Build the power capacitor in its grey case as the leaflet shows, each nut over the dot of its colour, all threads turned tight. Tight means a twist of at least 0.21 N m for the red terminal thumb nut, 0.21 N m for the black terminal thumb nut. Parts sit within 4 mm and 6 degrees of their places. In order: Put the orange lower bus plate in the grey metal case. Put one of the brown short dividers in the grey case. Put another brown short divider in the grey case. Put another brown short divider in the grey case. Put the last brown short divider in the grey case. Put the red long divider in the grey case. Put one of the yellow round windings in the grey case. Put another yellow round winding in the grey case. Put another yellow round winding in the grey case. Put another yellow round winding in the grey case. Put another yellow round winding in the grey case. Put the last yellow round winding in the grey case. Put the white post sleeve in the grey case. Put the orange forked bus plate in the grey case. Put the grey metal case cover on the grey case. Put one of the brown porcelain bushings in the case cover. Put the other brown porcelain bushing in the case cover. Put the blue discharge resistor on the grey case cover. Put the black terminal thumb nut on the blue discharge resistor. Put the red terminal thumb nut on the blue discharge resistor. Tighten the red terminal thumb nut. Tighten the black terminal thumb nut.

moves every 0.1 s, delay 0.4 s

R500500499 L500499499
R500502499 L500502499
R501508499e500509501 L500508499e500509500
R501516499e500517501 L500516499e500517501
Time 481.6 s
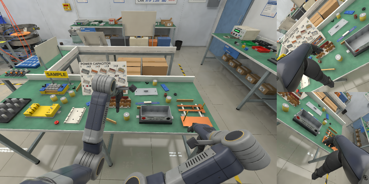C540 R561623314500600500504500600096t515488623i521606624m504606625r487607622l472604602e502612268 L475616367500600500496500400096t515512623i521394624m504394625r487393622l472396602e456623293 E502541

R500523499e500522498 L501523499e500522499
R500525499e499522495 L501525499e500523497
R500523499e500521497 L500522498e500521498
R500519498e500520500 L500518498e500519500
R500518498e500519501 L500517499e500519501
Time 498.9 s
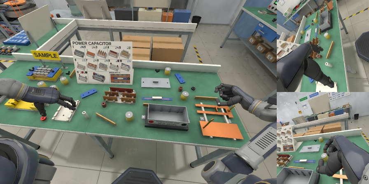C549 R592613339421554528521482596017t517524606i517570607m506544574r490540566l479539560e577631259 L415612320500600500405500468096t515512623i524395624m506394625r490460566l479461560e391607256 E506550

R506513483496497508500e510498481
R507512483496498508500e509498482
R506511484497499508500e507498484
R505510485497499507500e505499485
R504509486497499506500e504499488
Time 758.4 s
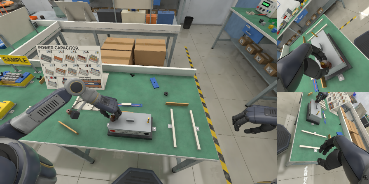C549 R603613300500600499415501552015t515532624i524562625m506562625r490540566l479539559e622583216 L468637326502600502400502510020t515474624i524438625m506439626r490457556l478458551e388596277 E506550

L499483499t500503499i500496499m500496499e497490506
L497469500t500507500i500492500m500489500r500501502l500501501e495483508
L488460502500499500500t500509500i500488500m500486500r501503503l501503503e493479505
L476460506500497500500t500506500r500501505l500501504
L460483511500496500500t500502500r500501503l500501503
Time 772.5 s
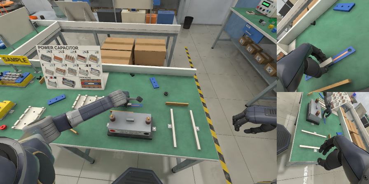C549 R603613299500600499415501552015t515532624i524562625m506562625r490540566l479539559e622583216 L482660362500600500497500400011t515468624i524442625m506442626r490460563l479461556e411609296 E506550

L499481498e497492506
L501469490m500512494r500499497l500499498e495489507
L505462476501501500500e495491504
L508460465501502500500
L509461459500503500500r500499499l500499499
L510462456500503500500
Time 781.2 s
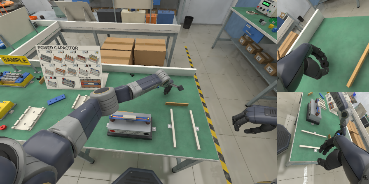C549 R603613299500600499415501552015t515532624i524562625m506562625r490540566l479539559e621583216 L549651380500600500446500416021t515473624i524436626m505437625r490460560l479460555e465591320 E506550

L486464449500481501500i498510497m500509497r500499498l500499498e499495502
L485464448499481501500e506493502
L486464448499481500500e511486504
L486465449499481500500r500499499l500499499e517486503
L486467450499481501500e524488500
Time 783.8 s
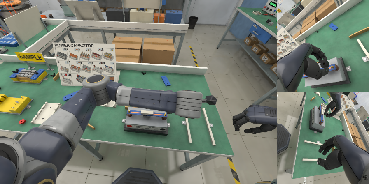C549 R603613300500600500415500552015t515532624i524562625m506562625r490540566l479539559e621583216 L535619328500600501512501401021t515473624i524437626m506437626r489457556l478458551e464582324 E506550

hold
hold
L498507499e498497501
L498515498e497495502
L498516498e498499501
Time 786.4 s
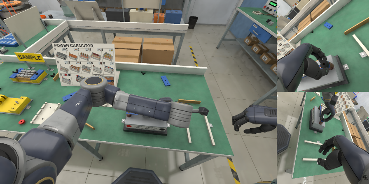C549 R603613299500600500415500552015t515532624i524562625m506562625r490540566l479539559e621583216 L535631327500600502491502400021t514474624i523438625m506438625r489457556l478458551e457582325 E506550

L498500500500534500500e467490499
L498500499500534500500
L498501500500534500500
L498501500499534499500e480486498
L498500500500534499500
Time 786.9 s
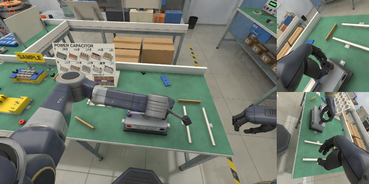C549 R603613299500600500415500552015t515532624i524562625m506562625r490540566l479539559e621583216 L535631327502600501439502421021t515474624i523438625m506438625r489457556l478458551e442579326 E506550

L498501500500534500500
L498501501500534500500
L498500501500534499500
L498500501500534499500
L498500500500534500500
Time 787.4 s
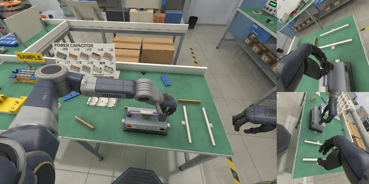C549 R603613299500600500415500552015t515532624i524562625m506562625r490540566l479539559e621583216 L535631327502600500404502473021t515474624i523438625m506438625r489457556l478458551e431572325 E506550

L498500500500534500500
L498500500500534500500e526507503
L498500500500534500500
L499500500500534500500
L499500500500534500500e538495503
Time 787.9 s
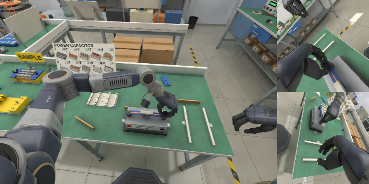C549 R603613299500600500415500552015t515532624i524562625m506562625r490540566l479539559e621583216 L535631327502600499409502542021t515473624i524437625m506438625r489457556l478458551e436578325 E506550

L499500501500535500500
L499500501500535500500
L499500500500532500500
L499500500500519500500e525492498
L499500500500507500500
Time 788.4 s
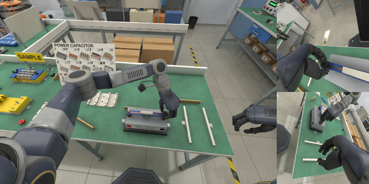C549 R603613299500600500415500552015t515532624i524562625m506562625r490540566l479539559e621583216 L535631327501600498452502588021t515473624i524437625m506438625r489457556l478458551e454578326 E506550

hold
hold
L499499500t500487497i499508497m500506497
Lt500496499i500503499m500502499
L499498500t500501500i500499500m500499500
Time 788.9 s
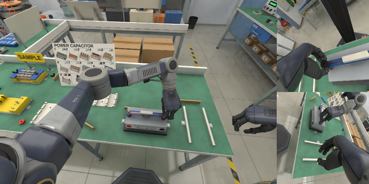C549 R603613299500600500415500552015t515532624i524562625m506562625r490540566l479539559e621583216 L535631327500600497481503598021t515473624i524437625m506438625r489457556l478458551e464575325 E506550

L499495500t500502500i500498500m500498500
L498484500t499503500i499497500m500497500
L494473499500498500500t500504500i499497500m500497500
L476476499500491500500t500511500i500488500m500486500r500502504l501502504
L457485499500482500500t500508500m500488500r500501503l500501503e440499505
L444495500500476500500r500502507l501502506e425504498
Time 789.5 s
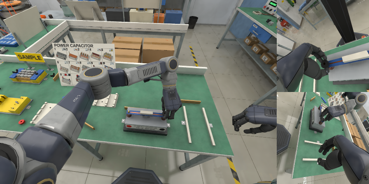C549 R603613299500600500415500552015t515532624i524562625m506562625r490540566l479539559e621583216 L535628327500600497481503598026t515475624i524434625m506435626r489457556l478458551e464574326 E506550

L438502500500474500500r500500504e421510487
L438505500499474500500m501499500r500500504l500500503e423512477
L439505499499474500500r500500502l500500502e429510469
L439506499500474500500r500500502e432508460
L439506500500474500500e438507453
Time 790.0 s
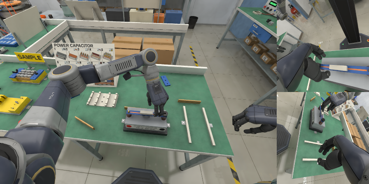C549 R603613299500600500415500552015t515532624i524562625m506562625r490540566l479539559e621583216 L512622328501600498449502586047t515484624i524422625m506422626r490459562l478461556e431575324 E506550

L438506500500474500500r500500501l501500501e446506448
L438505500500474500500r500501501l501500501e453506443
L438505501499474500500e462506441
L439506500499474500500r500501501e470505440
L439506500500474501500e477503441
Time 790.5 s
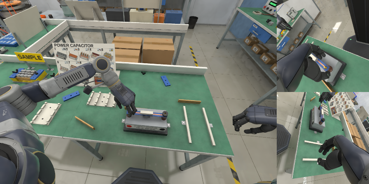C549 R603613299500600500415500552015t515532624i524562625m506562625r490540566l479539559e622583216 L479625328502600499414502551048t515485624i524422625m507422626r490459565l478461558e395579301 E506550

L439505501500474501500e484503444
L439505500500474500500e490502447
L439506500500474500500e494500450
L440506500500474501500e498500457
L440506500499474501500e501501464
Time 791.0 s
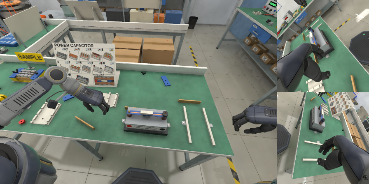C549 R603613299500600500415500552015t515532624i524562625m506562625r490540566l479539559e622583216 L445628329503600499400503503048t515485624i524422625m507422626r490460566l479461559e379582268 E506550

L439505501499474501500e503502469
L439505501500474501500e503500474
L440506500500474501500e503499478
L440505500500474501500e503499483
L440505500500474501500e502498488
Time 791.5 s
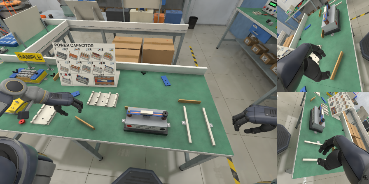C549 R603613300500600500415500552015t515532624i524562625m506562625r490540566l479539559e622583216 L412631330503600500411502454048t515485624i524422625m507422626r490460566l479461559e379583245 E506550

L440505500500474501500e501498492
L440505500500474501500e501499495
L440505500500474501500e500499500
L440506500500474501500e499498503
L440506500500474501500e497497508
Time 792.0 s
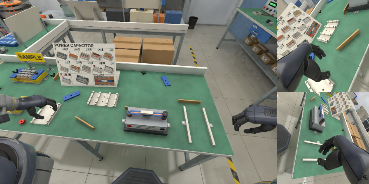C549 R603613300500600500415500552015t515532624i524562625m506562625r490540566l479539559e622583216 L378634331502600500444501417048t515485624i524422625m507422626r490460566l479461559e380582237 E506550

L441508501500473501500e497498511
L443512501500473502500e497501515
L454524501500479502500e499507518
L468535501500486501500
L483536500
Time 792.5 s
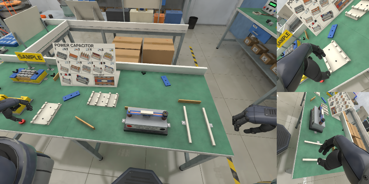C549 R603613300500600500415500552015t515532624i524562625m506562625r490540566l479539559e622583216 L345638331501600501492501400048t515485624i524422625m507422626r490460566l479461559e379581240 E506550

L494529500500498501500
L500516500500500501500
hold
hold
hold
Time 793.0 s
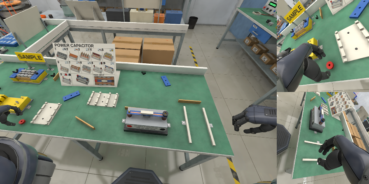C549 R603613300501600500415500552015t515532624i524562625m506562625r490540566l479539559e622583216 L329653331501600500515500401048t515485624i524422625m507422626r490460566l479461559e380587248 E506550

L501500500
hold
hold
L501499500
hold
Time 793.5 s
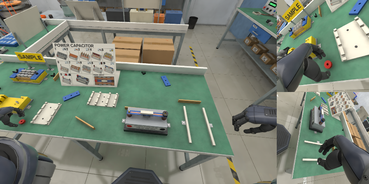C549 R603613300500600500415500552015t515532624i524562625m506562625r490540566l479539559e622583216 L329656332500600500515500401048t515485624i524422625m507422626r490460566l479461559e381589249 E506550

hold
hold
L502504499t500495500i500505500m500506500
L503509498
L502511498t500495500i500505500m500506500
L500510499t500496500i500505500m500506500
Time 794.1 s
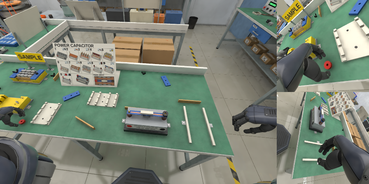C549 R603613300500600500415500552015t515532624i524562625m506562625r490540566l479539559e622583216 L329656332500600500515500401048t515485624i524422625m507422626r490460566l479461559e381589249 E506550

L500506499t500496500i500505500m500506500
Lt500496500i500505500m500506500
Lt500496500i500505500m500506500
Lt500495500i500505500m500506500
Lt500495500i500505500m500506500
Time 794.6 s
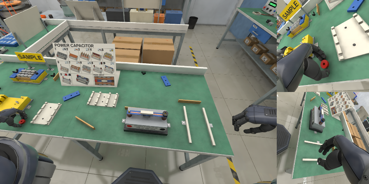C549 R603613300500600500415500552015t515532624i524562625m506562625r490540566l479539559e622583216 L330661332500600500515500401035t515479624i524429625m507430625r490460566l479461559e382591250 E506550

Lt500495500i500505500m500506500
Lt499500500i500505500m500500499
Lt500495499i500502500m500503499
Lt500488497i499503498m499505497r500500499l500500499
Lt501481495i498506497m499509496r500500497l500500497
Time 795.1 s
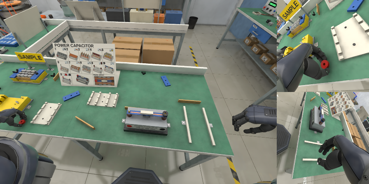C549 R603613300500600500415500552015t515532624i524562625m506562625r490540566l479539559e622583216 L330661332500600500515500401024t515476625i524436626m507438626r490460566l479461559e382592250 E506550

Lt502480494i498508497m499510496l501500497
Lr500500497
L501498500t501482495r500500497l501499498
L503487500l500500498e496491493
L507475499r500500497l500500498
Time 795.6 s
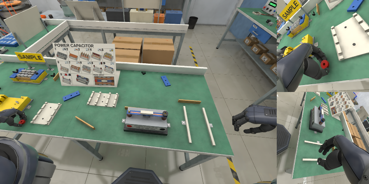C549 R603613300500600500415500552015t515532624i524562625m506562625r490540566l479539559e622583217 L330661332500600500515500401021t515474624i523438625m506439625r490460563l479461557e382592250 E506550

L525472499r500499497l500500498
L543476499
L542484499r500499497l500499498e501489474
L532491501e498484486
L526494501e491462495
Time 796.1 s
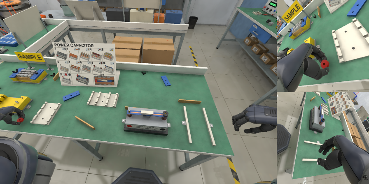C549 R603612300501600500415501552015t515532624i524562625m506562625r490540566l479539559e622583216 L335652332500600500515500401021t516474624i524437625m506438626r490460559l479460554e381587243 E506550

L524495500r500499499l500499499e491456497
L527494499e494462500
L541491499e496458502
L554488499t500483495r500498499e498452505
L560487499e500455510
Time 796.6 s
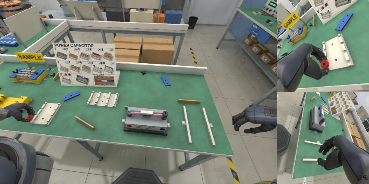C549 R603613300501600500415501552015t515532624i524562625m506562625r490540566l479539559e622583216 L353647332499600500515500401021t516474624i524437625m506438626r490459557l478459552e378572236 E506550

L561488499500499499500e501471510
L561487500e500494502
L560488500
L559487500
L559487501e496522511
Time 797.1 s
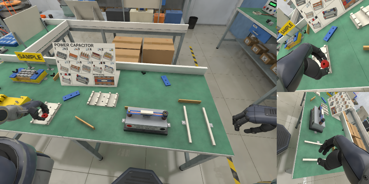C549 R603612300500600500415500552015t515532624i524562625m506562625r490540566l479539559e622583216 L381641332499600500515500401021t515474624i523437625m506438626r490457556l478458551e377550239 E506550

L559487501e495519522
L559487501e496520532
L559488500e498522542
L559488500e502518555
L559488500e509518566
